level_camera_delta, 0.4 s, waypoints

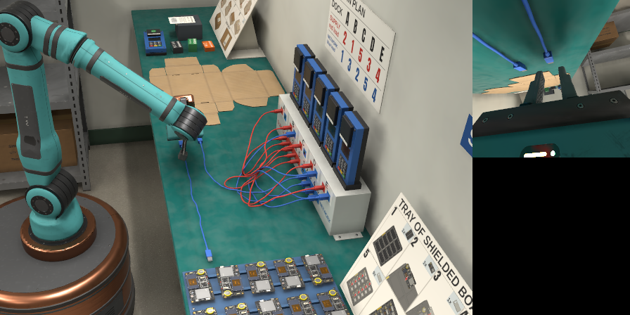R -146 1051 1622, -17 67 73, -98 0 -22, 27. Base. Camera 1098, 2 57 82, 100 -3 0

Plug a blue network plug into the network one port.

R499530506500502500500 B500500500
